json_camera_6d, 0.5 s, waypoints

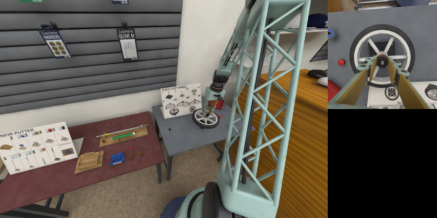R 384 32 965, 0 76 66, -100 6 -7, 35. Camera 798, 0 -75 -66
{"arm": {"position": [0.384, 0.032, 0.965], "rotation": [0.091, 0.653, -0.752, -0.996, 0.058, -0.071], "gripper": 0.035}}

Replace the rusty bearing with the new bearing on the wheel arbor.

{"arm": {"position": [0.384, 0.033, 0.965], "rotation": [0.804, 0.390, -0.449, -0.595, 0.526, -0.607], "gripper": 0.000}}
